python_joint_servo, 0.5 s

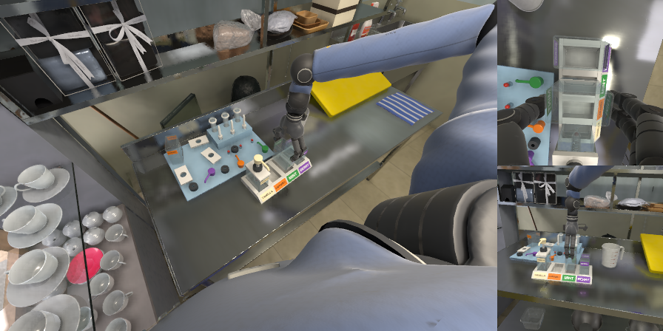R joints 109 65 -127 122 -69 -4 -50, 586 -425 153, 0 0 -100, -97 -24 0, 97, tips 0 -63 176, 15 57 178, -15 57 178. Torso joints 850. Head -24 53. Camera 123 -38 807, 55 -23 -80, -40 -92 0
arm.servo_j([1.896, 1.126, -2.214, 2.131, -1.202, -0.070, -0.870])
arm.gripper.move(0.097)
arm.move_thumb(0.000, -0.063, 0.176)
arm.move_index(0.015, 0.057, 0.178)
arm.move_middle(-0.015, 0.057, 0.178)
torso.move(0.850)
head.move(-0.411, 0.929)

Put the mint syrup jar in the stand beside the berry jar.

arm.servo_j([1.824, 1.126, -2.189, 2.107, -1.179, -0.108, -0.891])
arm.gripper.move(0.082)
arm.move_thumb(0.000, -0.045, 0.176)
arm.move_index(0.015, 0.043, 0.178)
arm.move_middle(-0.015, 0.043, 0.178)
head.move(-0.410, 0.928)
